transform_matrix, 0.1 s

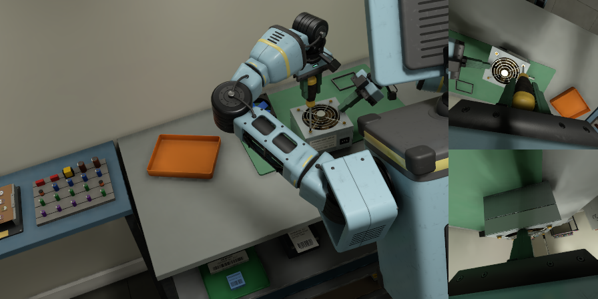R 552 21 113, 3 80 -60, -100 3 0, 0. L 497 149 267, 0 0 -100, -19 98 0, 31. Base. Camera -572 575 1235, 69 -10 -71, -26 -96 -13
right matrix: -0.017 -1.000 0.026 0.552 -0.596 0.031 0.803 0.021 -0.803 -0.002 -0.596 0.113; gripper: 0.000
left matrix: -0.982 -0.190 0.001 0.497 -0.190 0.982 -0.004 0.149 0.000 -0.004 -1.000 0.267; gripper: 0.031
base: 0.000 0.000 0.000

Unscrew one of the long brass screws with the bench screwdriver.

right matrix: -0.022 -1.000 0.021 0.552 -0.608 0.031 0.793 0.021 -0.794 0.005 -0.609 0.105
left matrix: -0.761 -0.649 0.003 0.499 -0.649 0.761 -0.003 0.148 0.000 -0.004 -1.000 0.265; gripper: 0.000
